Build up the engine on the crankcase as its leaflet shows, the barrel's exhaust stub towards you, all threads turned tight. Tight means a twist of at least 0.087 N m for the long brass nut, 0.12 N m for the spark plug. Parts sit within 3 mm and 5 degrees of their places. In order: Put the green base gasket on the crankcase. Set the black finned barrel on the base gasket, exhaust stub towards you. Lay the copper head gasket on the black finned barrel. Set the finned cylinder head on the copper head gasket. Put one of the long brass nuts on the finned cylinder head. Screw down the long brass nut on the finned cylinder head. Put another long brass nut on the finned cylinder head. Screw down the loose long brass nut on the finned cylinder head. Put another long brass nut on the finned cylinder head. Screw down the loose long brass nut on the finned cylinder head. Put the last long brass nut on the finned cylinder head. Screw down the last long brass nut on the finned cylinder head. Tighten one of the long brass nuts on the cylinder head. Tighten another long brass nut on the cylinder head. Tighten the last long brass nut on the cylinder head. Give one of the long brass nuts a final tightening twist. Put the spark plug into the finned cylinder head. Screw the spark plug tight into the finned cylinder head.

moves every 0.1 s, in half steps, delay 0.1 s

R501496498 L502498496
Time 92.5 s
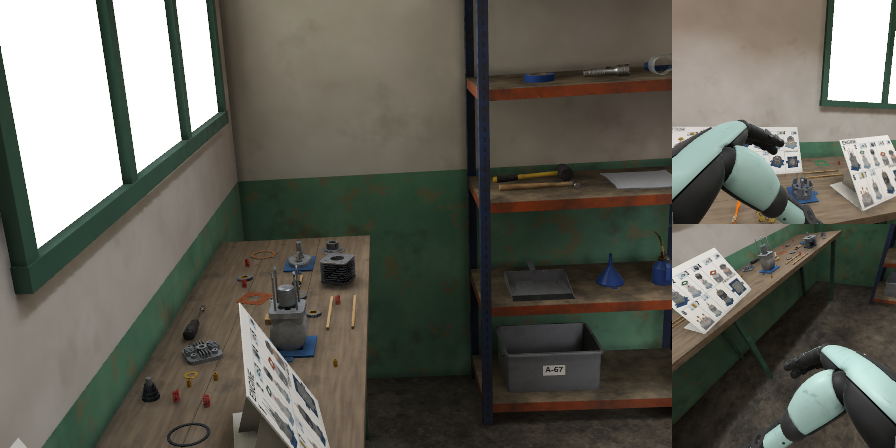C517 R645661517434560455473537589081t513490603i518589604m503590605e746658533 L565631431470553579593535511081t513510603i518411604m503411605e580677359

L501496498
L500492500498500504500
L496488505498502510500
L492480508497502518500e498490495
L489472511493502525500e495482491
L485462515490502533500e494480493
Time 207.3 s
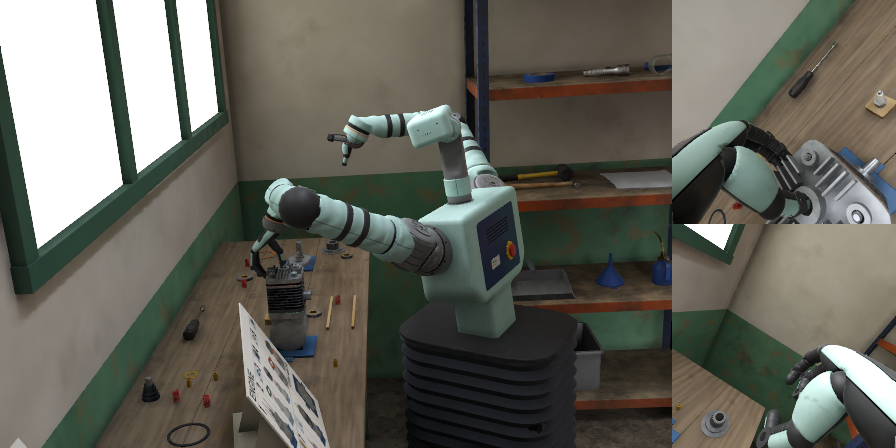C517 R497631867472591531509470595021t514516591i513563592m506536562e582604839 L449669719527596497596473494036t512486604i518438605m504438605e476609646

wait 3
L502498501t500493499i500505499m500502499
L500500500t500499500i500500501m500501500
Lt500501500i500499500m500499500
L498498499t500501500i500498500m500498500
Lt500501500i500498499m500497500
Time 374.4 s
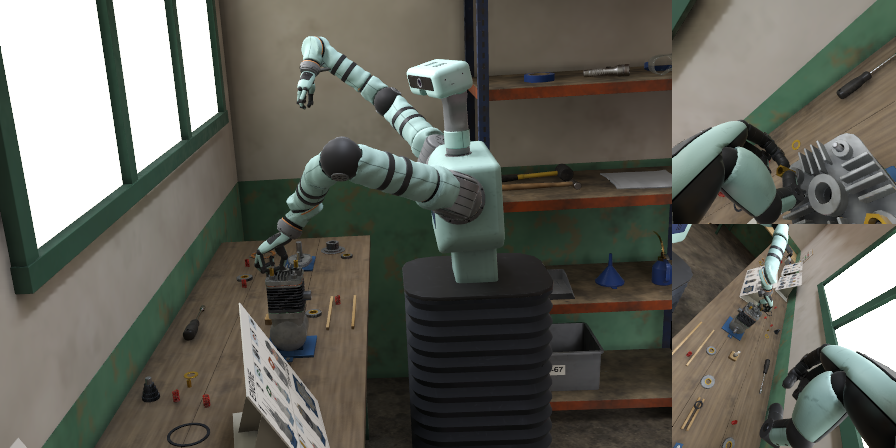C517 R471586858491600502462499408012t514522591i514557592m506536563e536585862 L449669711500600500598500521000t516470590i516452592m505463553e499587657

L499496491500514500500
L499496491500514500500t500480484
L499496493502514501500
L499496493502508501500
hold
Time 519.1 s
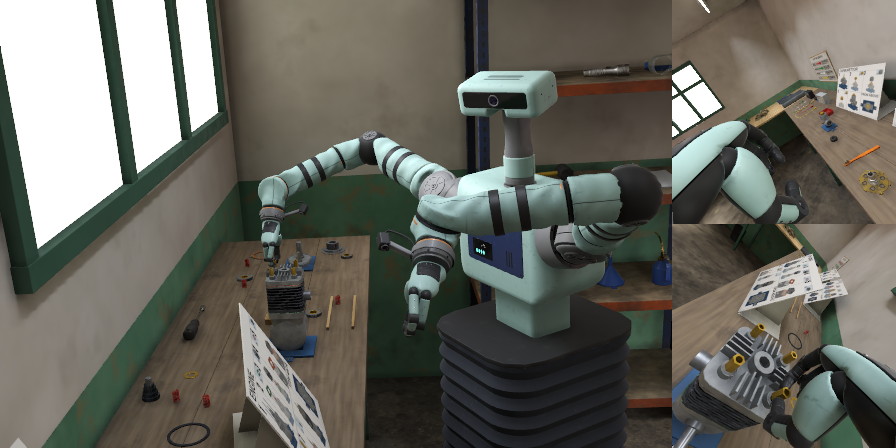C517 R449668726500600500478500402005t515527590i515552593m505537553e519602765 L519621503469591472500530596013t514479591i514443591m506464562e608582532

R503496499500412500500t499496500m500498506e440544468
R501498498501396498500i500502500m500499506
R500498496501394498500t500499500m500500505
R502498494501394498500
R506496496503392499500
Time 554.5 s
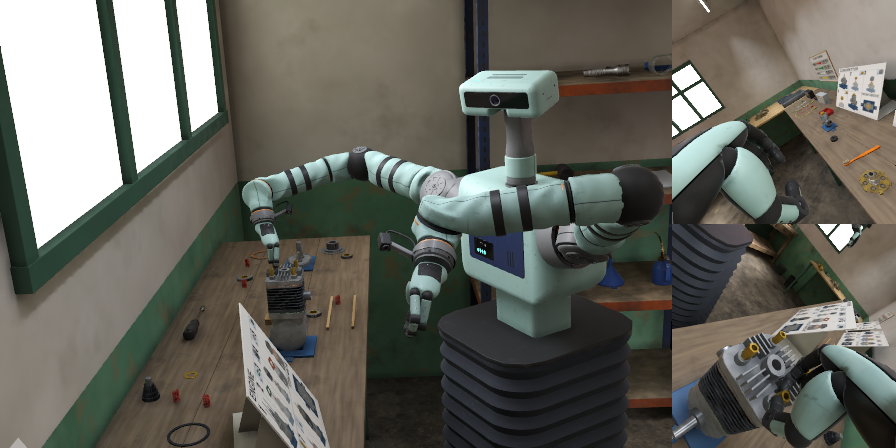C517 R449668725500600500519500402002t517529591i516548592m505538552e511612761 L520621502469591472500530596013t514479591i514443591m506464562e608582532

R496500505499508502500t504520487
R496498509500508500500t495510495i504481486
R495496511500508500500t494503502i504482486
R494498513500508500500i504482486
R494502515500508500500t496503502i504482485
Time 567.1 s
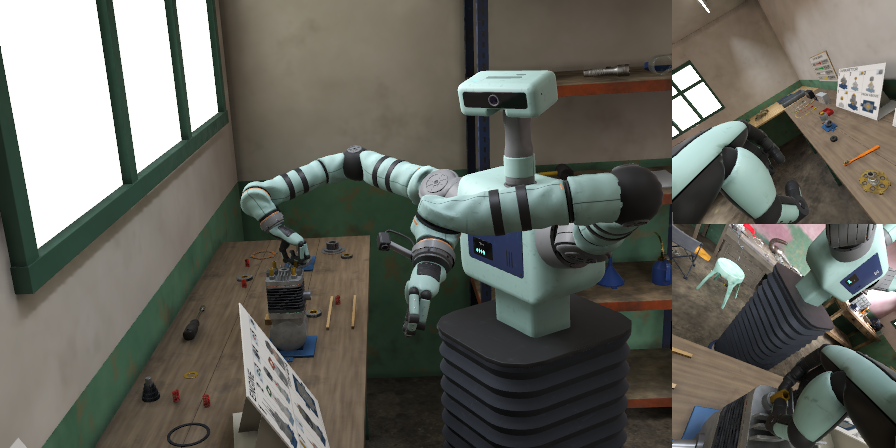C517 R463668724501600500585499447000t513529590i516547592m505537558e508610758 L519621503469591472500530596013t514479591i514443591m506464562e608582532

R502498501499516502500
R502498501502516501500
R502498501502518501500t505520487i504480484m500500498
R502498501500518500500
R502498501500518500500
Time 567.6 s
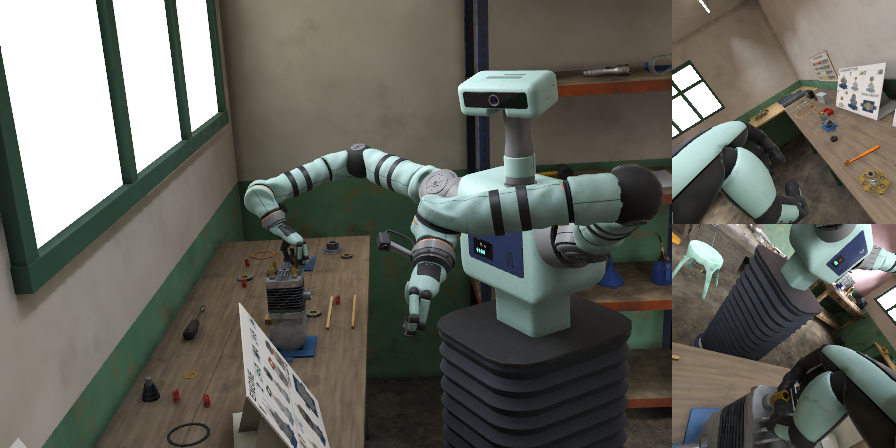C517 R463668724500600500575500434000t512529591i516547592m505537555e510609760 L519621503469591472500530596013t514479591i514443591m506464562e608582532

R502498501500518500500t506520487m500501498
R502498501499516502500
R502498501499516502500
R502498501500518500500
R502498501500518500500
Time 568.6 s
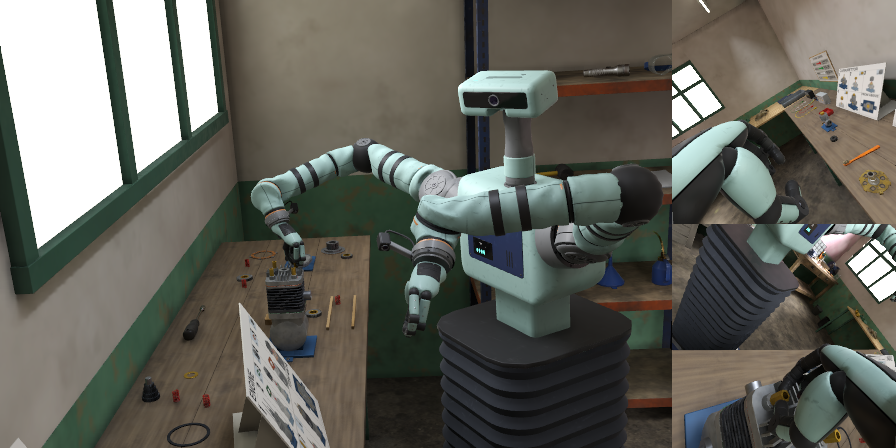C517 R463668724501600500555500416001t511529591i516547592m505538552e514607763 L519621503469591472500530596013t514479591i514443591m506464562e608582532

hold
R503498503500494500500t506516490i503484489
R503496503500490500500t502506497i501494497
R503496503500490500500t500499500i500501500
R505494504500490500500t500498500
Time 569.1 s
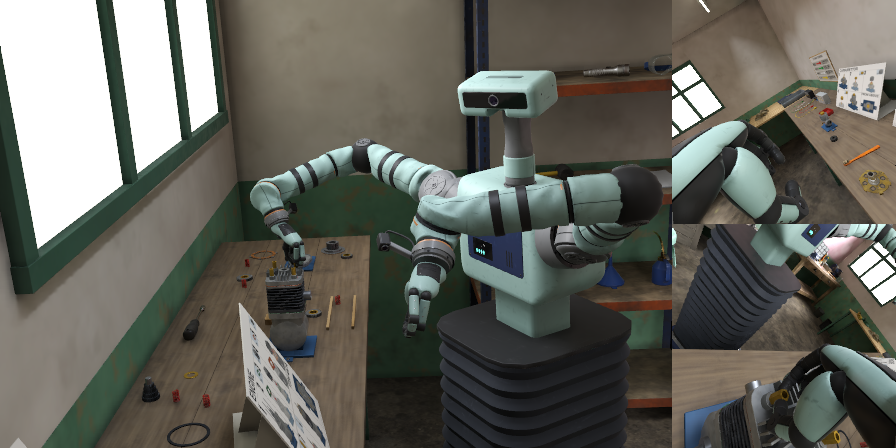C517 R463668724500600500557500418001t512529591i516547592m505538552e514607763 L519621502469591472500530596013t514479591i514443591m506464562e608582532

R503494503500488500500t500497500i500502500
R502496501500482500500t500497500i500502500
R503498499500450500500t500495500i499506499m500500502
R503498497500416500500t501494500i499509498m500499505
R502498496500402500500t502496500i499507499m500498506
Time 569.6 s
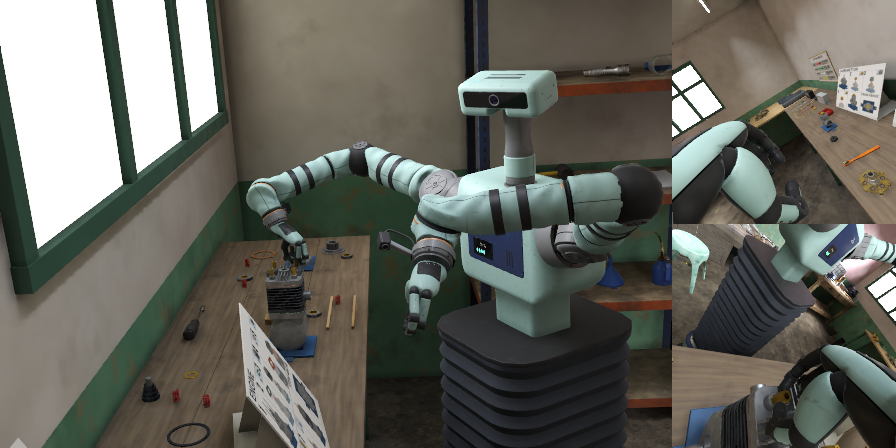C517 R463668725500600500575500434007t512525591i516551593m505538553e510609760 L520621503469591472500530595013t514479591i514443591m506464562e608582532

R503496497500400500500t502499500i499503500m500499506
R505496498503400499500m500500505
R507496499503398499500
R507496499500398500500m500500503
R504496500500406500500
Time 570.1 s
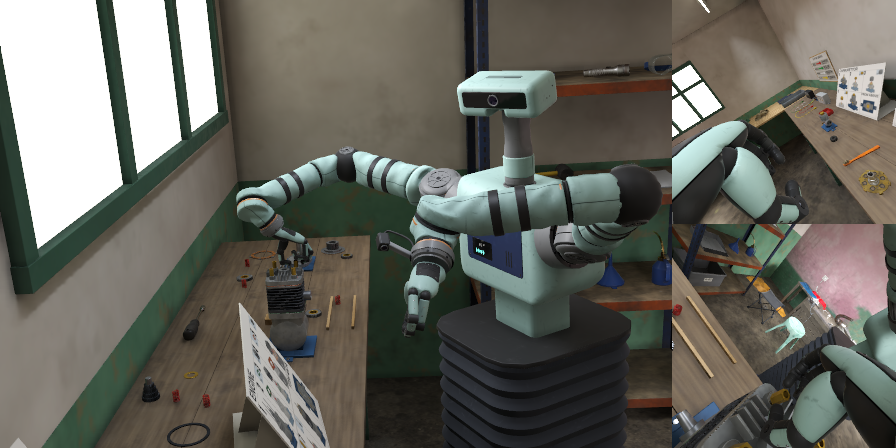C517 R464668724500600500597500523012t514522591i514557592m505536561e502609752 L519621503469591472500530596013t514479591i514443591m506464562e608582532

R502496501503442499500
hold
R502498501500498500500
Rt501502500i501497500
Rt501505500i501495500
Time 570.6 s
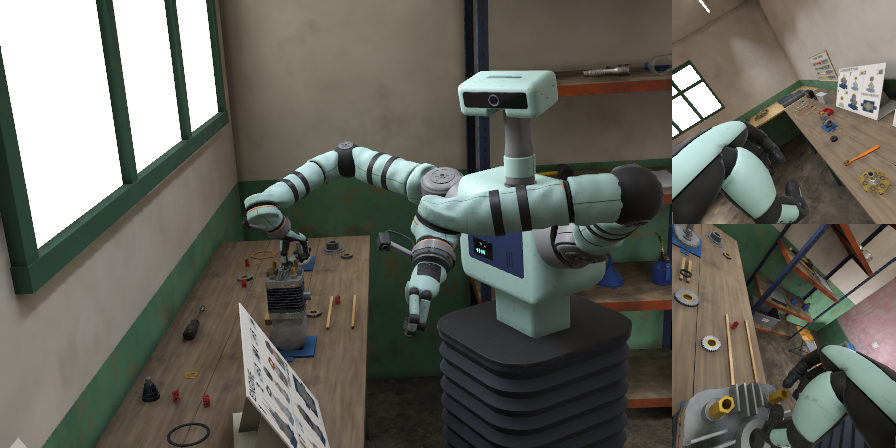C517 R464668724500600500577500563012t514522591i514557592m505536563e501606751 L519621503469591472500530596013t514479591i514443591m506464562e608582532

Ri501495500
Ri500495500
Ri500495500
R503498499t500501500
Rt500502500
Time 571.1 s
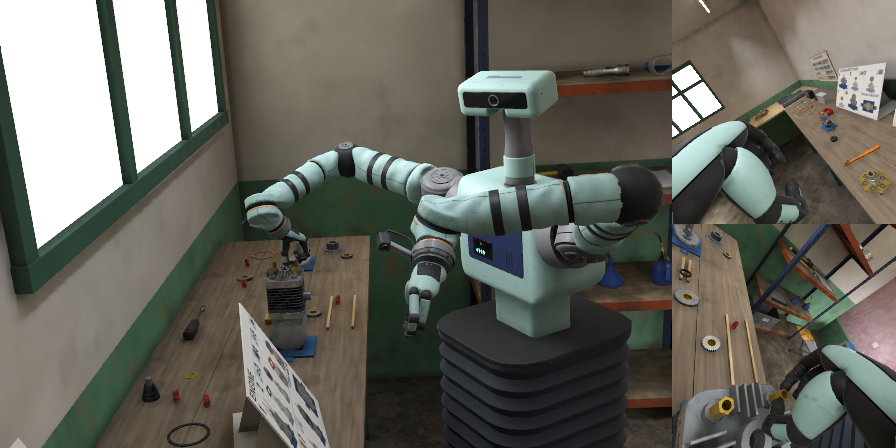C517 R464668724500600500578500563004t515527591i515551592m505536563e502606751 L519621503469591472500530596013t514479591i514443591m506464562e608582532

Rt500502500
Rt500499499i500499499
Rt500504497i501494496m500500499
Rt501509494i502489493m500500497
Rt502512494i503487493
Rt501510495m500500497
Rm500500497
Ri502489494
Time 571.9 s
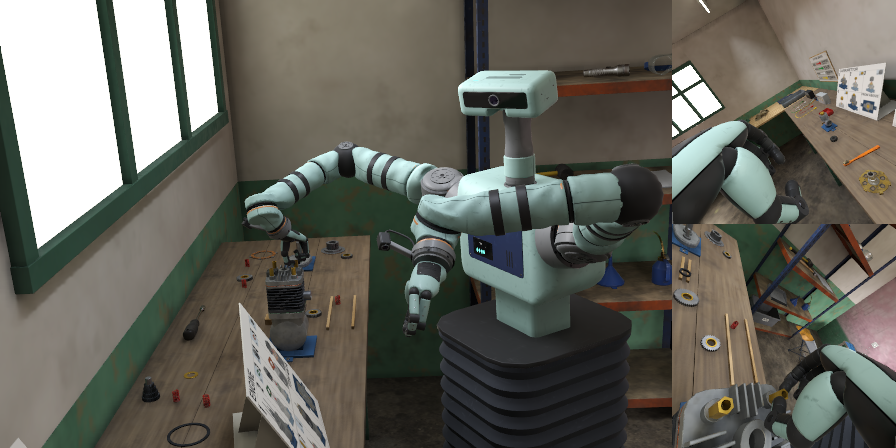C517 R464668724500600500578500563000t515529590i515547591m506536559e502606751 L519621503469591472500530596013t514479591i514443591m506464562e608582532

Rt501508496i502490494m500500497
Rt501507497i502492495
R502498501t500506498i499492496m500500497
Rt500505498i498493496
R500500500i499494496m500500498
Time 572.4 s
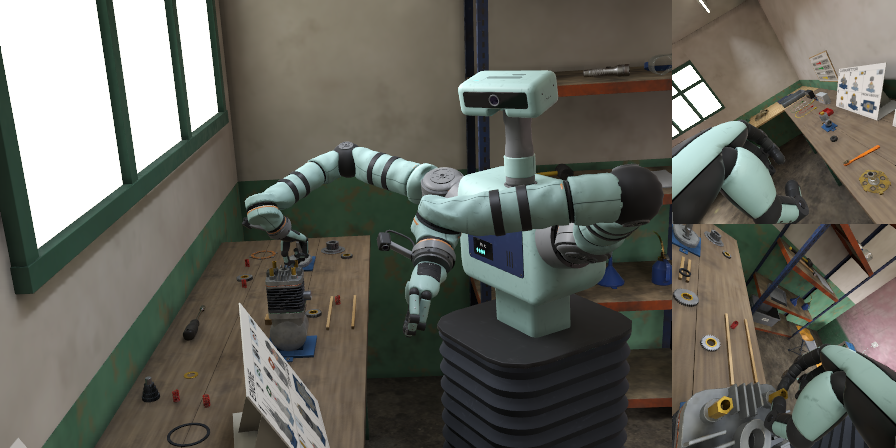C517 R464668724500600500578500563000t515529590i516547592m506536555e502606751 L519621503469591472500530596013t514479591i514443591m506464562e608582532

Rt501506497i501492496m500501499
Rt502512493i503487491
Rt503518489i504481487
Rt503519489i504481486
R503498499500504500500m500501499
R502500501500518500500t503519488
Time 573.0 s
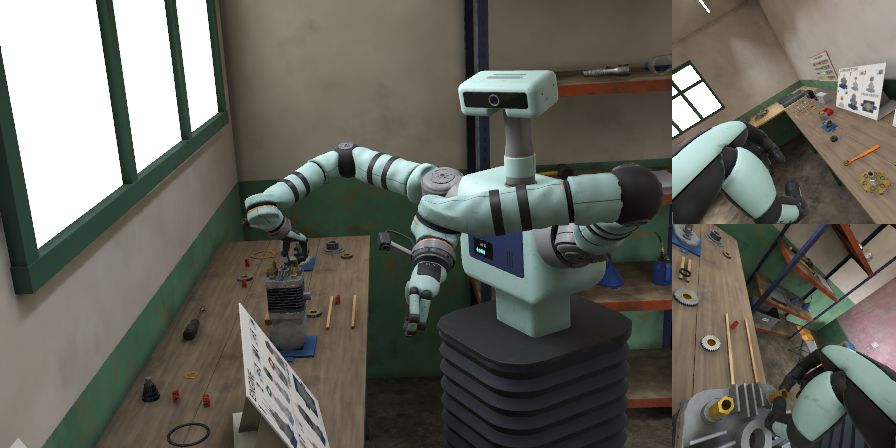C517 R464668724500600500578500563000t515529590i516548592m506537554e501606751 L519621503469591472500530596013t514479591i514443591m506464562e608582532

R500500500500532500500i504480485
R500500500500530500500
R500500500500522500500
R501500498500518500500
R503500499499518502500
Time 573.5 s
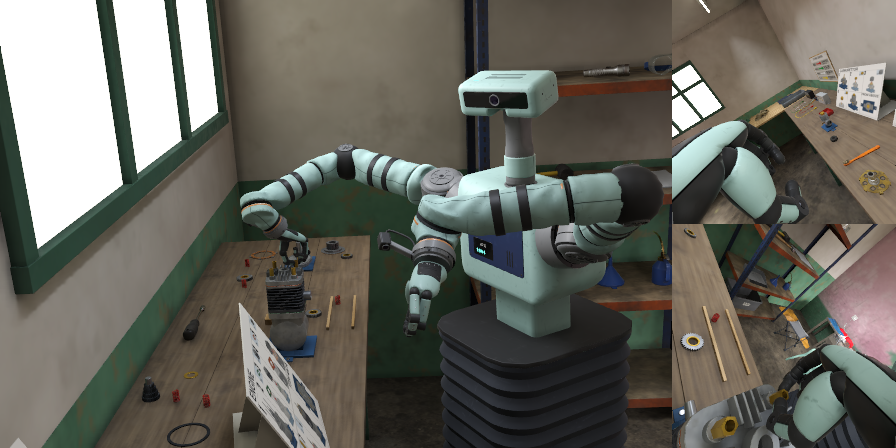C517 R464668724501600500590499544001t513529590i516548592m506538553e501608751 L520621503469591472500530596013t514479591i514443591m506464562e608582532

R503500499500518500500
R501500498500518500500
R501500498500518500500
R502500501500518500500
R500500500500518500500
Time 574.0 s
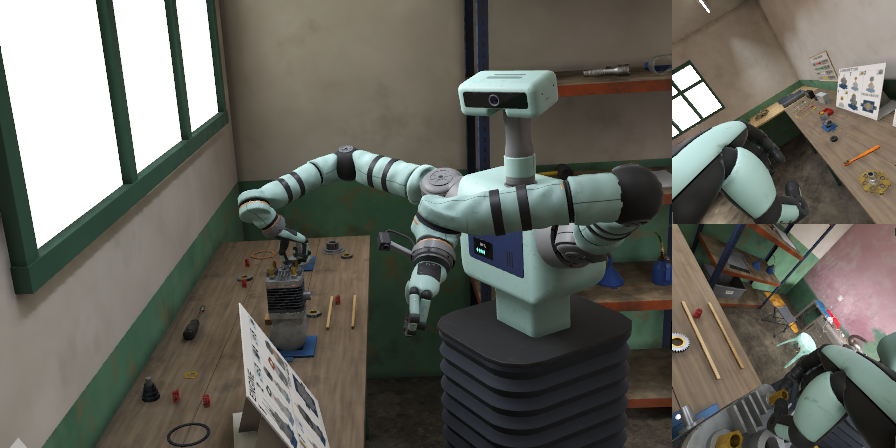C517 R464668724500600500596500528001t512529590i516548592m506538553e501609751 L519621503469591472500530596013t514479591i514443591m506464562e608582532

R501500498500518500500
R503500499500516500500
R502500501500518500500
R500500500500518500500t507520487
R500500500500516500500
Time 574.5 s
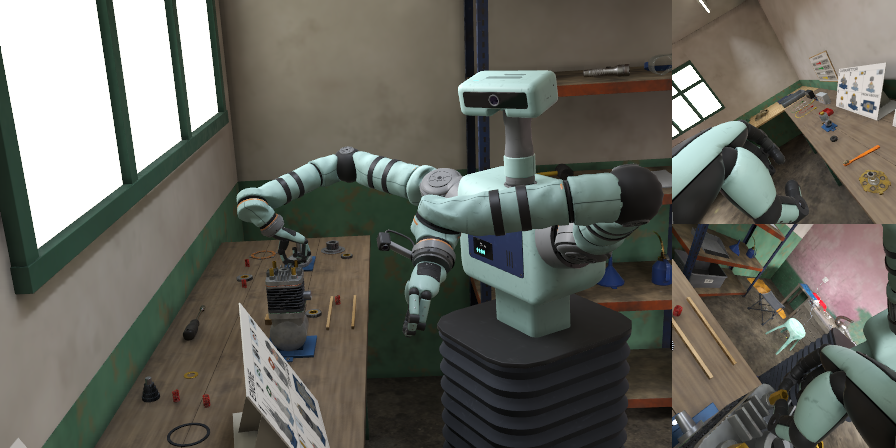C517 R464668724500600500599500512001t512529590i516548592m506538553e502610752 L519621503469591472500530596013t514479591i514443591m506464562e608582532

R502500501500510500500
hold
R501500503
hold
Rt505516491i503485489
Rt502506497i501494497
Rt500499500i500501500
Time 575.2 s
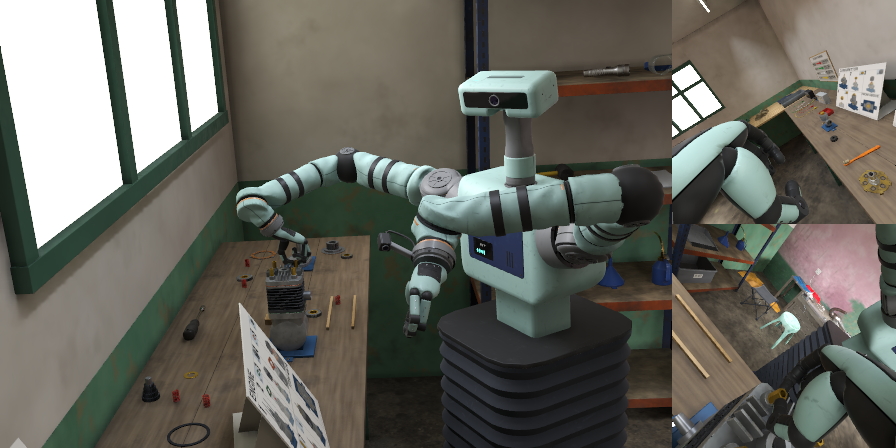C517 R464668724500600500600500507001t513529590i516547592m506538553e502610753 L520621502469591472500530596013t514479591i514443591m506464562e608582532

Rt500498500
Rt500497500i500502500
Rt500497500i500502500
Rt500494500i499507499m500500501
Rt501494501i499509499m500499504
Rt501496500i499507499m500500505
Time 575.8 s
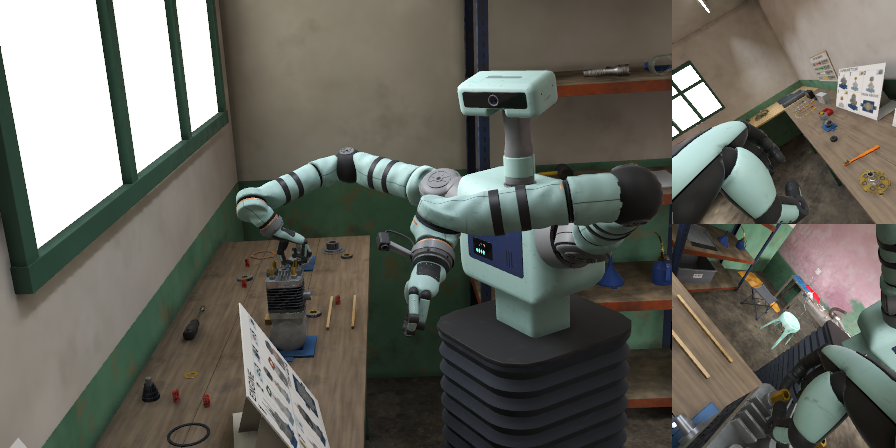C517 R464669724501600500600499507007t513525590i515551592m506538553e502610753 L519621503469591472500530596013t514479591i514443591m506464562e608582532

Rt501499500i499503500m500500505
Rm500500505
Ri500499500
Rt501500500m500499503
R502496501m500499502
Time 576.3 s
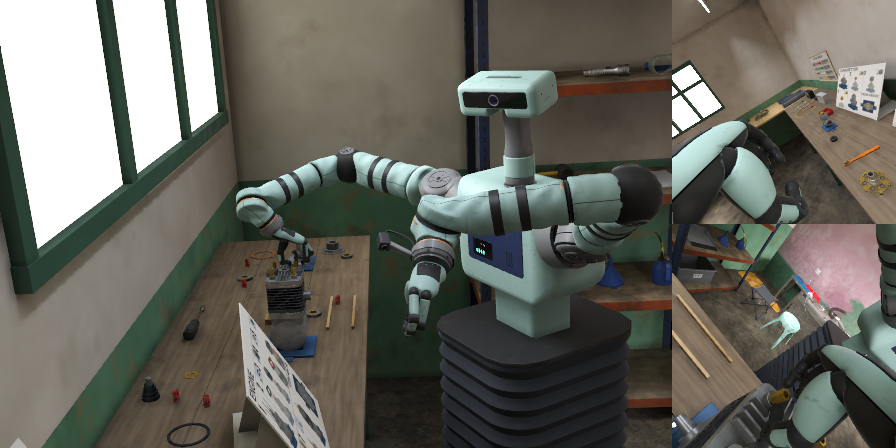C517 R464668724501600500600499507013t514522590i514557592m506537560e502610753 L519621503469591472500530596013t514479591i514443591m506464562e608582532

R503494499
R503488499
R503482499
R502476501
R504472502
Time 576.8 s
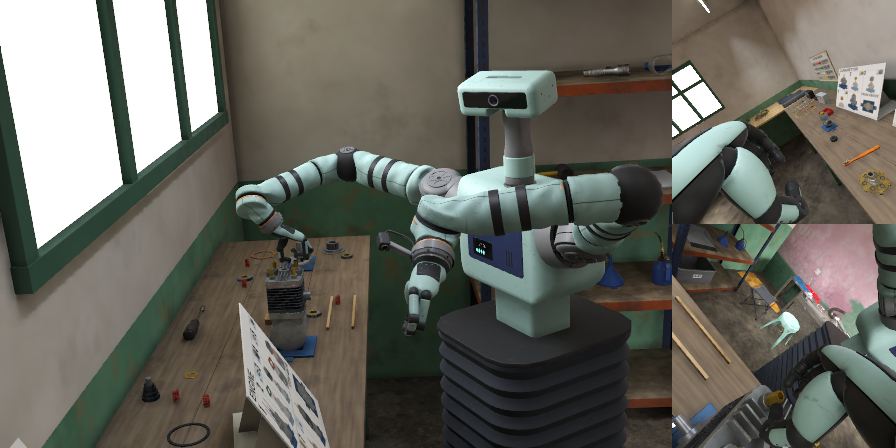C517 R463666724501600500600499507012t514522590i514557591m506536562e502609753 L519621503469591472500530596013t514479591i514443591m506464562e608582532

R504480500
hold
hold
hold
hold
R492496492499502502500
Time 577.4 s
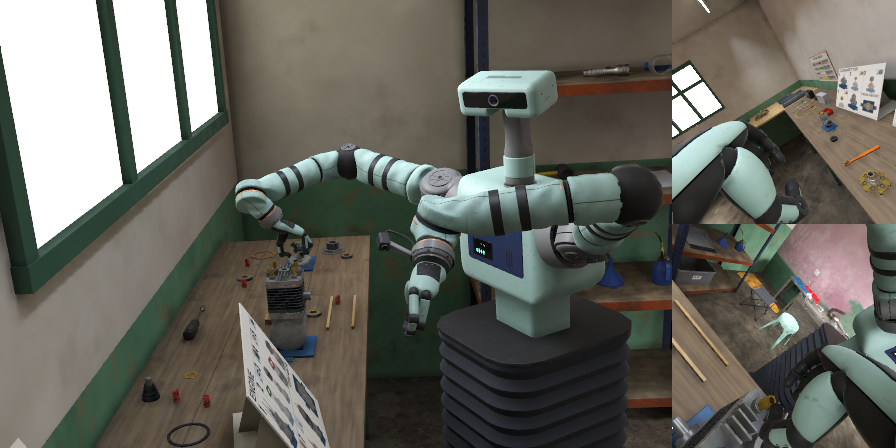C517 R464663724501600500600499507012t514522590i514557591m506536562e503608753 L519621503469591472500530596013t514479591i514443591m506464562e608582532

R482496481499506502500
R471498470500508500500
R462498462500510500500
R457496458500510500500
R460496461502510501500
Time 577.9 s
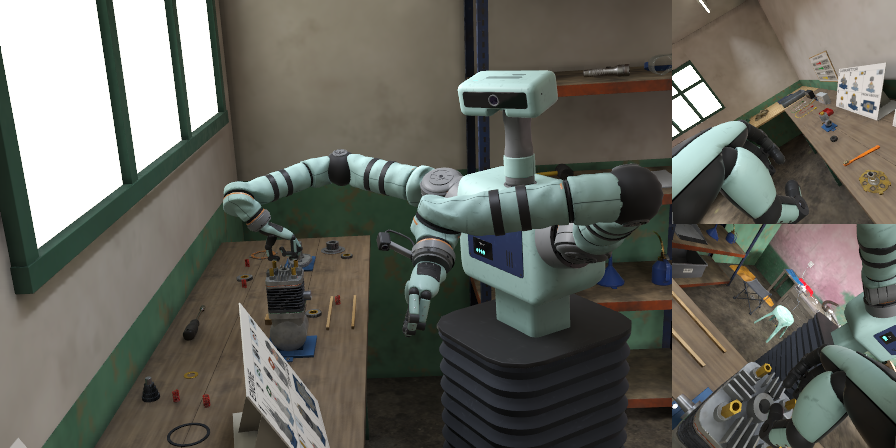C517 R456663717501600500600499500012t514522590i514557591m506536562e497610746 L519621503469591472500530596013t514479591i514443591m506464562e608582532

R470496470501508503500
R481496479499506502500
R491496490
hold
hold
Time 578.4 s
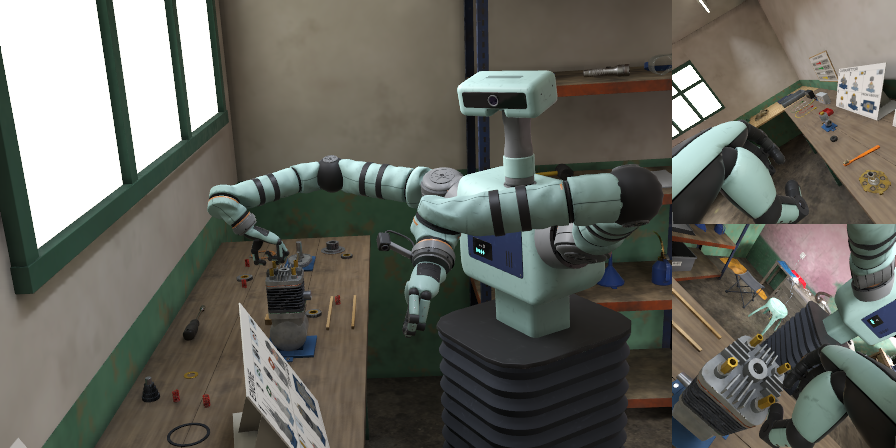C517 R449663711501600500600499494012t514522590i514557591m506536562e491612737 L519621503469591472500530596013t514479591i514443591m506464562e608582532

hold
R502504501
R502512501
R504518500
R504522500t500502500i500497500
R504516502t500505500i500495500
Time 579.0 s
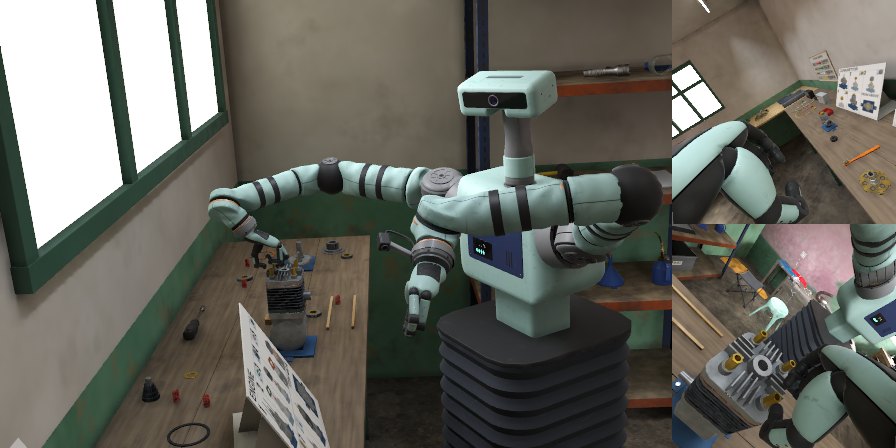C517 R449666711500600500600500494012t514522590i514557591m506536562e491613737 L519621503469591472500530596013t514479591i514443591m506464562e608582532

R504508502
Ri500495500
Ri500495500
R502498501t500501500i501495500
Rt500502500i501495500
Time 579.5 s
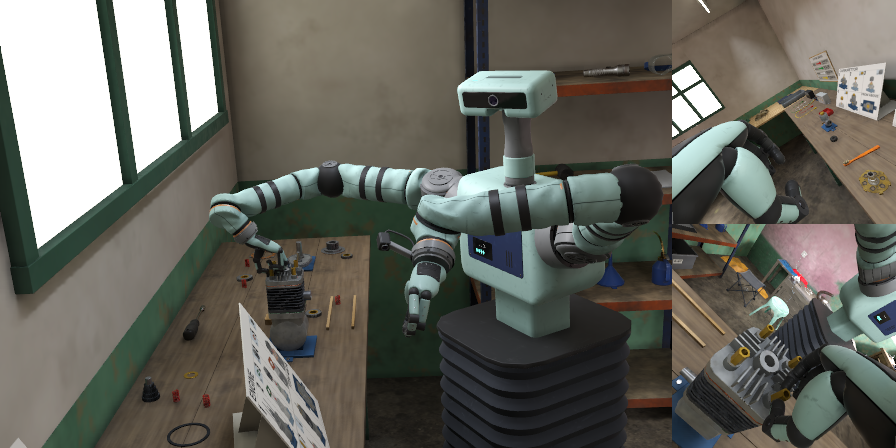C517 R449669711500600500600500494004t515527590i515551592m506536562e491615737 L519621503469591472500530596013t514479591i514443591m506464562e608582532

Rt500502500i500499500
R503498499500502500500t500503500
R502498501t500502499i500496498
R502498501500506500500t501510494i502488493m500500498
R502496501499528502500t502517490i504482488m500500497
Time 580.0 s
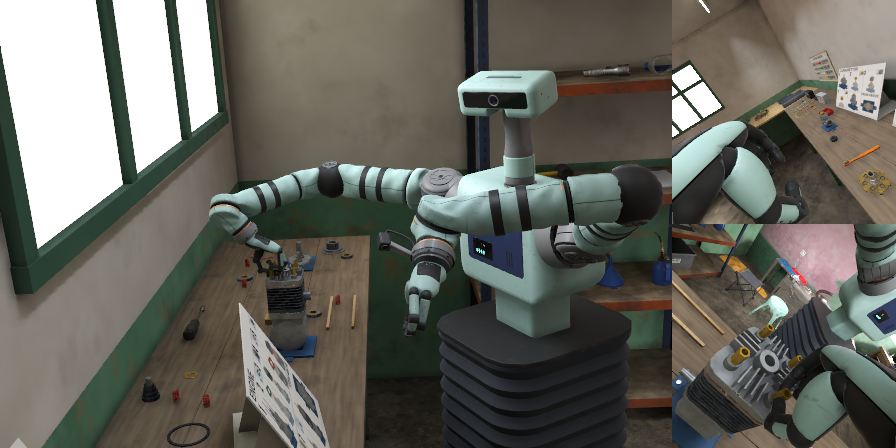C517 R449669711501600500600499493001t515529590i515548592m506536562e491615737 L519621503469591472500530596013t514479591i514443591m506464562e608582532

R502496501499550502500t503518488i504480485
R501498503500560500500t503519488m500500497
R501498503500560500500i504480485m500500497
R502496501500544500500
R504496502500526500500m500500497
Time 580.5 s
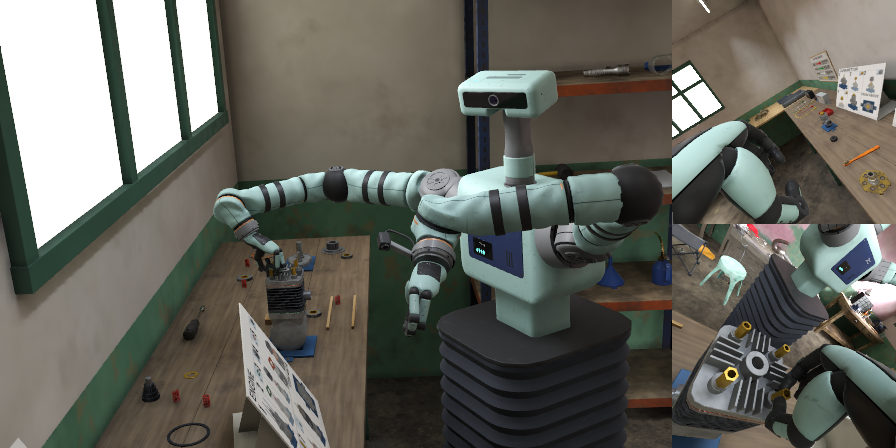C517 R449669711500600500586500448000t514530590i516548592m506536557e494620743 L519621503469591472500530596013t514479591i514443591m506464562e608582532

R502498501500518500500
R502498501500516500500
R504498502499516502500i505480484m500500498
R504498502499518502500
R504498502500518500500
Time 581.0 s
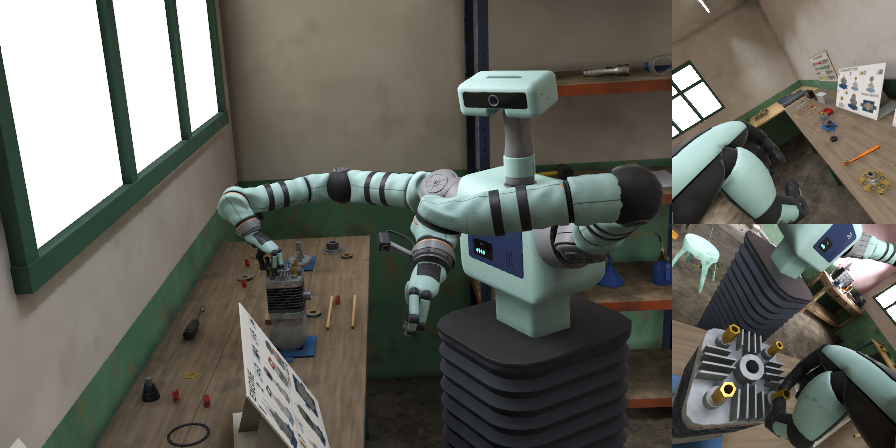C517 R449669711500600500575500434000t515529590i515547593m506537554e497622747 L519621503469591472500530596013t514479591i514443591m506464562e608582532

R504498502500516500500
R504498502500516500500m500501499
R504498502500516500500
R504498502500516500500
R504498502500518500500
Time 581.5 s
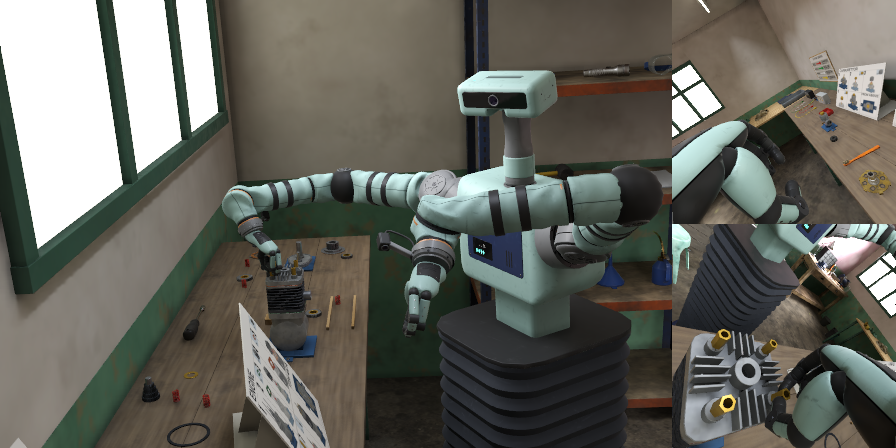C517 R448669711500600500564500423000t515529590i515547593m506537553e499623750 L519621503469591472500530596013t514479591i514443591m506464562e608582532

R504498502499518502500
R504498502499516502500e505496509
hold
R504498502500502500500
hold
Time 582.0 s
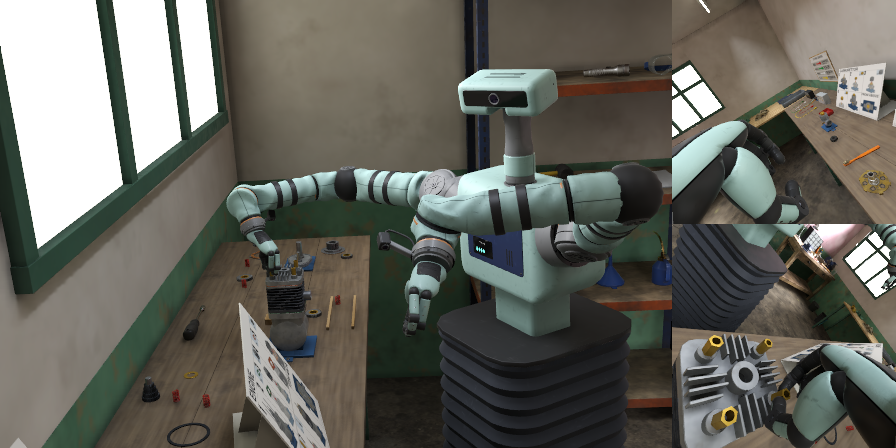C517 R448669711500600500553500416000t515530590i515547593m506538553e502623753 L519621503469591472500530596013t514479591i514443591m506464562e608581532

hold
Rt503518488
R504496502500496500500t501509495i502489494
R504496502500490500500t500499500i500499500
R504494502500488500500i499501500
R504494502500488500500t500498500i498502500
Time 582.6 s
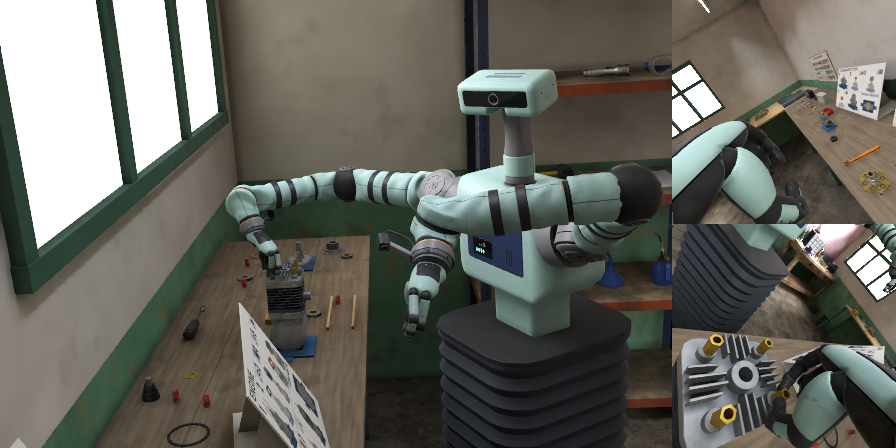C517 R448669711500600500556500417000t514529590i517547593m506538553e501623752 L519621502469591472500530596013t514479591i514443591m506464562e608581532

R504496500500488500500t500498500i499503500
R503496499500482500500t500496500i500503499
R503498499500452500500t500492501i499508499m500499504
R503498499500420500500t500494501m500500505
R503496497502406501500t500497500m500500505
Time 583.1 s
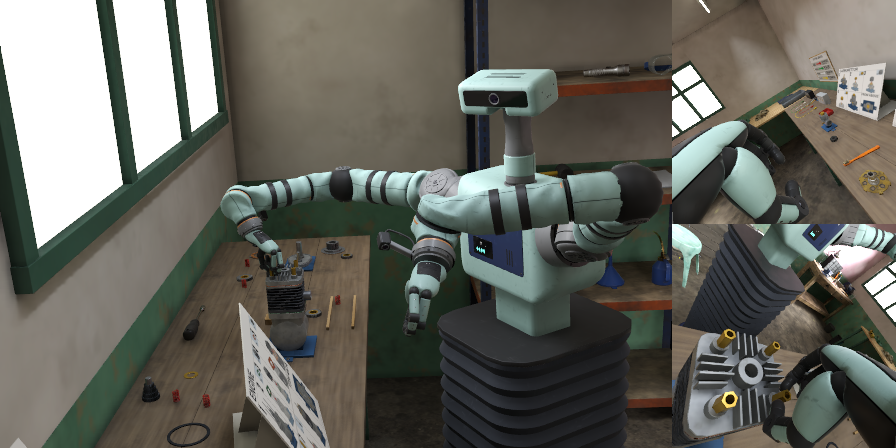C517 R449668711500600500574499433008t514525591i515552592m506537553e497621748 L519621503469591472500530595013t514479591i514443591m506464562e608581532

R504494495502402501500i500501499m500500505
R505494498500402500500m500500504
R504494500500402500500m500500504
R506496501502400501500
R506496502502400501500t500503500i500498501
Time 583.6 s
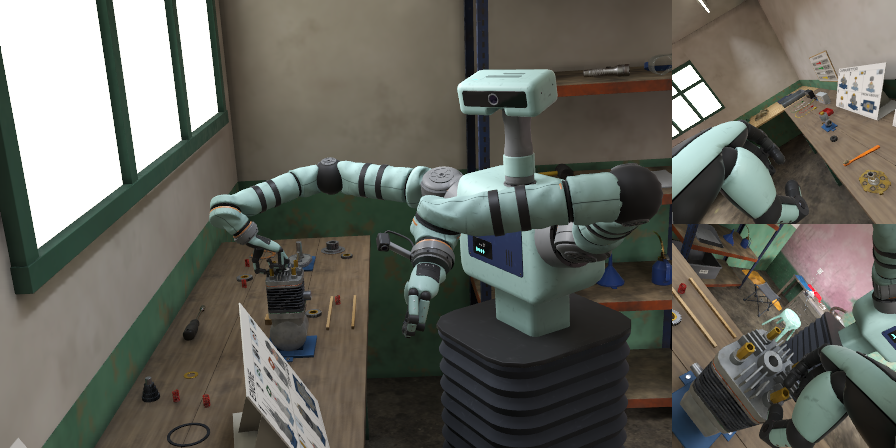C517 R449668711500600499598500519013t514522591i514557591m506537561e490612735 L519621502469591472500530596013t514479591i514443591m506464562e608581532

R504496502503402499500t500505500i500496501
R503496499503410499500i500495500
R502498501500446500500i501494500
R504498502500484500500i501495500
R504498502500498500500t500501500
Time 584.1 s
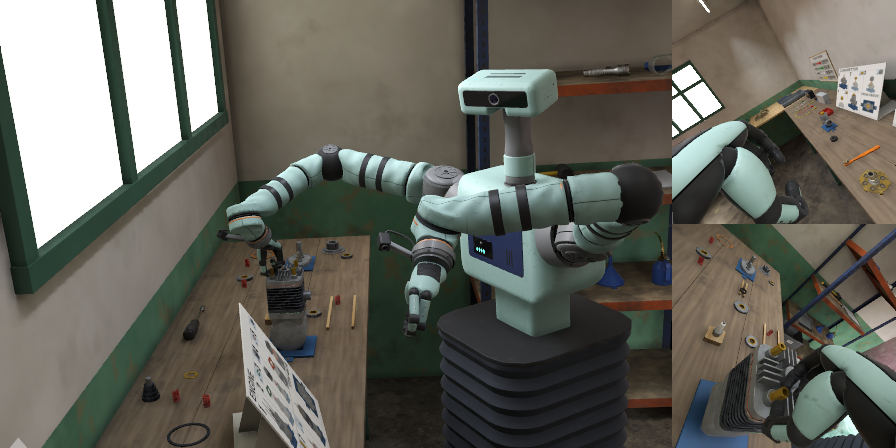C517 R449668711500600500554500584006t514526591i515552592m506537562e491604735 L519621502469591472500530596013t514479591i514443591m506464562e608581532

R502498501t500502500i500499500
Rt500502500
Rt500504500
R503498499t501502498i501495497m500500499
R502500501t501508495i502489494m500500497
Rt502513491i503484489
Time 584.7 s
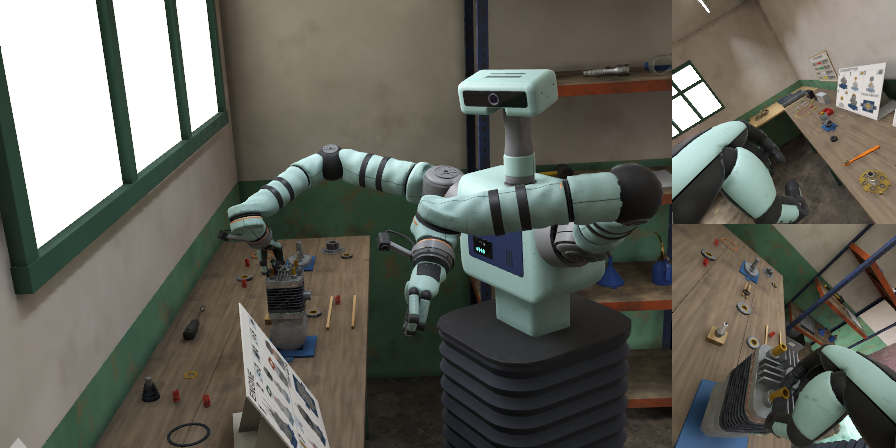C517 R449668711500600500553500585002t514529591i515550592m506537562e491604735 L519621503469591472500530596013t514479591i514443591m506464562e608581532

Rt502517489i504481487m500500497
Rm500500497
R500496500500506500500t502518489i504481487
R500498500500528500500m500500497
R501498498499552502500t502518488
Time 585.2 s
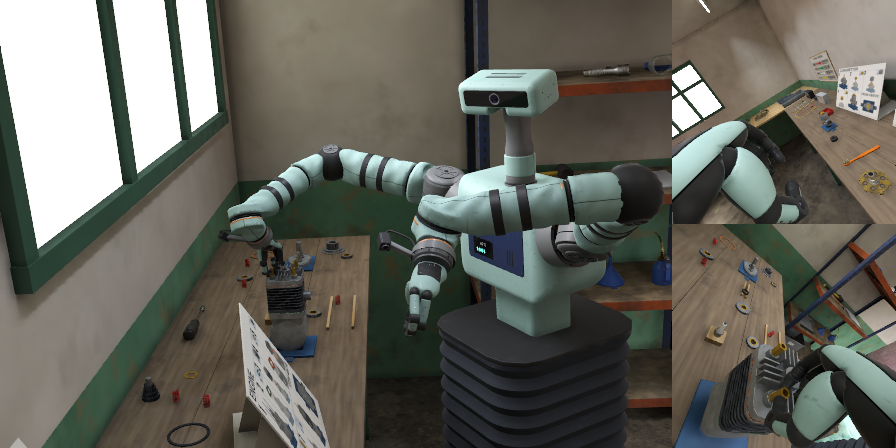C517 R450669711500600500555500584000t515530590i516548592m506537558e491604734 L519621503469591472500530596013t514479591i514443591m506464562e608581532

R500498500499564502500m500500498
R500498500500562500500m500500498e493526495
R500498500500544500500
R500498500500526500500i505480486m500500498
R502498501500518500500
